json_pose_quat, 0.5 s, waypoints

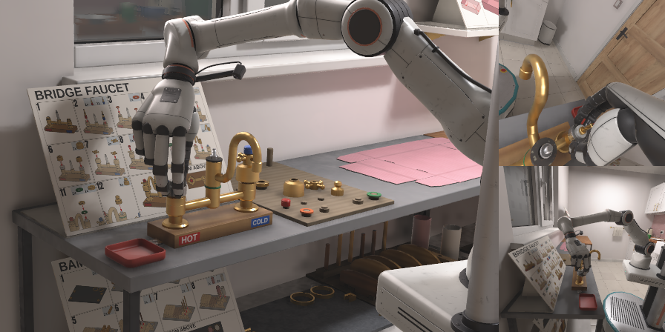R 511 435 112, -1 0 -100, -83 56 1, 34, tips 21 37 177, 34 93 178, 8 92 179, -14 61 79, -31 60 72. Base. Camera -927 921 559, 88 -39 -26, -39 -92 4
{"arm": {"position": [0.511, 0.435, 0.112], "rotation": [0.003, 0.471, -0.882, -0.001], "gripper": 0.034, "thumb": [0.021, 0.037, 0.177], "index": [0.034, 0.093, 0.178], "middle": [0.008, 0.092, 0.179], "ring": [-0.014, 0.061, 0.079], "little": [-0.031, 0.060, 0.072]}, "base": [0.000, 0.000, 0.000]}

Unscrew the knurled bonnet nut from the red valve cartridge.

{"arm": {"position": [0.512, 0.432, 0.114], "rotation": [0.005, 0.171, -0.985, -0.002], "gripper": 0.040, "thumb": [0.021, 0.036, 0.177], "index": [0.034, 0.097, 0.178], "middle": [0.008, 0.094, 0.177], "ring": [-0.013, 0.061, 0.079], "little": [-0.032, 0.060, 0.072]}, "base": [0.001, 0.000, 0.000]}
